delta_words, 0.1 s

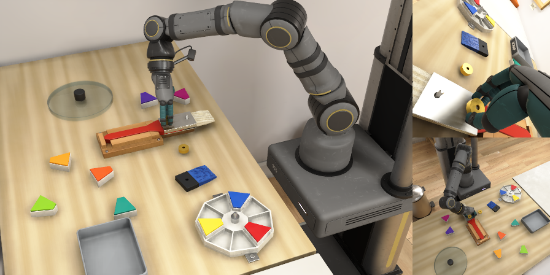R -93 796 1063, 0 100 0, 3 0 -100, 18, tips 11 24 104, 18 54 105, 3 55 105. Base. Camera 843, 0 63 78, 100 0 0

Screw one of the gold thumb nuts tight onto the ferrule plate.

R right 1 up 1 cw 37 close 15t502517495i499489496m500494498 B500500500
